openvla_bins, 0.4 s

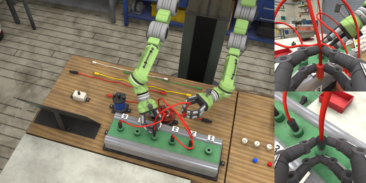R 78 178 1493, 30 94 14, -92 32 -21, 12, tips 18 -11 146, 18 16 146, -18 4 145, -18 -6 145. L 236 97 1506, -84 44 -31, -54 -66 52, 1, tips 18 8 144, 18 -9 144, -18 -11 145, -18 12 145. Base. Camera 2252, -2 -61 -79

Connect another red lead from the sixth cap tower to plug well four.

128 132 133 128 128 128 0 128 128 128 128 128 128 128 128 128 128 128 128 128 128 128 128 128 128 0 128 128 128 128 128 128 128 128 128 128 128 128 128 128 128
